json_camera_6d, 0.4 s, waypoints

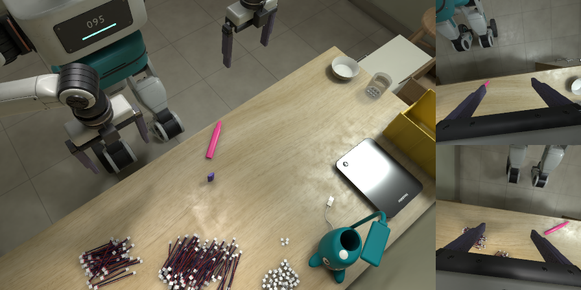R -239 18 750, -1 46 89, 80 -53 28, 128. L 81 -270 883, -1 46 89, 80 -53 28, 128. Camera 885, 1 -46 -89
{"right": {"position": [-0.239, 0.018, 0.750], "rotation": [-0.602, -0.715, 0.356, 0.799, -0.531, 0.284], "gripper": 0.128}, "left": {"position": [0.081, -0.270, 0.883], "rotation": [-0.602, -0.714, 0.356, 0.798, -0.531, 0.285], "gripper": 0.128}}

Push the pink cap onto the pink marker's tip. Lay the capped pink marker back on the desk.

{"right": {"position": [-0.239, 0.031, 0.774], "rotation": [-0.601, -0.715, 0.357, 0.799, -0.530, 0.284], "gripper": 0.128}, "left": {"position": [0.081, -0.258, 0.908], "rotation": [-0.602, -0.714, 0.357, 0.798, -0.531, 0.285], "gripper": 0.128}}
